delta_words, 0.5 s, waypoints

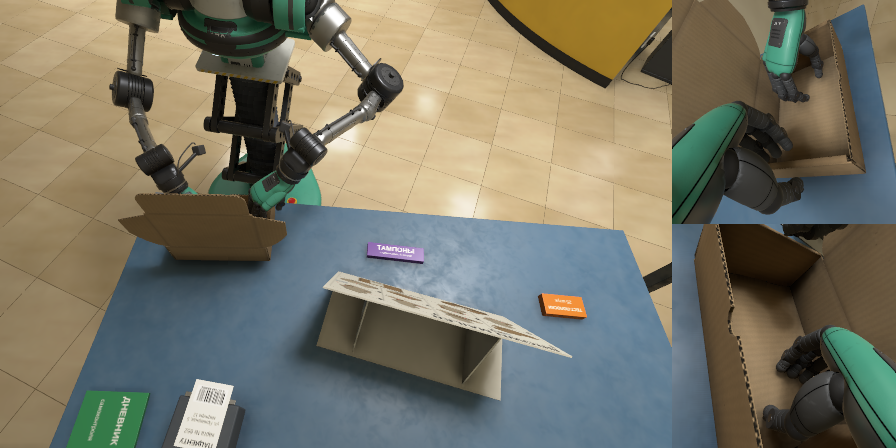R -305 833 489, -3 100 -5, 77 -1 -64, 39, tips 15 20 124, 21 73 125, 4 75 125, -12 75 121, -28 77 109. L -134 746 496, 0 100 -1, 92 0 40, 31, tips 15 -24 124, 21 -70 125, 4 -70 125, -13 -70 121, -27 -80 111. Base. Camera 1631, 4 85 52, 100 -4 0

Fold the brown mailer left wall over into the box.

R left 1 down 9 away 1 tipaway 1 tipleft 1 open 5t500499500i501506501m500501500l500500500 L right 4 down 7 away 3 ccw 16 open 1t501500500i500499500m500499500r499500500l499505498 B500500500
